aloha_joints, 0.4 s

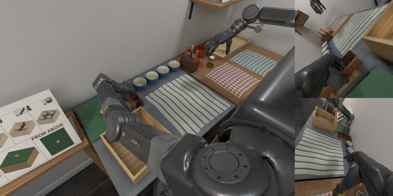R joints 61 96 -67 102 124 -63 -62, 346 -443 241, 0 0 -100, 52 85 0, 96, tips 15 -12 123, 21 106 124, 4 106 125, -13 107 122, -28 104 102. L joints 56 5 -37 34 75 -79 -97, 558 53 48, 8 -10 -99, 24 97 -8, 24, tips 15 -28 125, 21 -67 125, 4 -66 126, -12 -67 122, -27 -69 109. Torso joints 376. Base. Camera 60 329 692, 50 -42 -75, -66 -75 -2
[0.974, 0.094, -0.654, 0.602, 1.316, -1.386, -1.687, 0.25, 0.015, -0.028, 0.125, 0.021, -0.067, 0.125, 0.004, -0.066, 0.126, -0.012, -0.067, 0.122, -0.027, -0.069, 0.109, 1.071, 1.671, -1.174, 1.774, 2.160, -1.098, -1.078, 1.00, 0.015, -0.012, 0.123, 0.021, 0.106, 0.124, 0.004, 0.106, 0.125, -0.013, 0.107, 0.122, -0.028, 0.104, 0.102, 0.376, 0.000, 0.000, 0.000]

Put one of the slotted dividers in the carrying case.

[0.974, 0.094, -0.654, 0.603, 1.315, -1.385, -1.688, 0.13, 0.015, -0.034, 0.125, 0.021, -0.063, 0.125, 0.004, -0.060, 0.126, -0.012, -0.062, 0.122, -0.027, -0.064, 0.109, 1.071, 1.671, -1.174, 1.774, 2.160, -1.098, -1.078, 1.00, 0.015, -0.012, 0.123, 0.021, 0.106, 0.124, 0.004, 0.106, 0.125, -0.013, 0.107, 0.122, -0.028, 0.104, 0.102, 0.376, 0.000, 0.000, 0.000]
